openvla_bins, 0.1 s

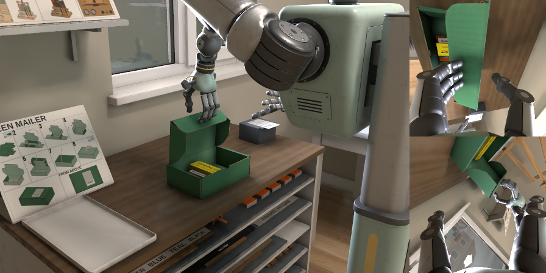R 205 -99 1488, -94 27 -20, 13 -26 -96, 126, tips 0 -75 145, 23 96 135, 0 74 147, -23 102 129. L -24 -79 1337, -16 87 47, -71 -43 56, 55, tips 0 36 145, 23 -37 147, 0 -36 146, -23 -36 146. Base. Camera 1382, -1 -94 -34

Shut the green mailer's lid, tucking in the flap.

128 128 128 128 128 128 255 128 128 128 128 128 128 128 128 128 128 128 128 131 134 127 116 132 116 96 128 125 128 128 130 128 128 130 128 128 130 127 128 128 128
